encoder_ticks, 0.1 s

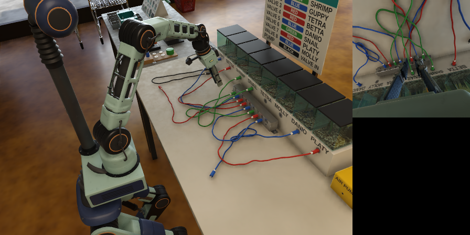R joints -18 25 16 92 -22 48 43, 564 258 171, 34 1 -94, -2 100 0, 22. Torso joints 272. Base. Camera 75 -821 929, 18 75 -63, 94 -32 -10
1839,2335,2228,3095,1793,2598,2540,22,272,0,0,2048

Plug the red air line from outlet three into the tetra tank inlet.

1839,2335,2228,3095,1792,2599,2541,21,272,0,22,2048
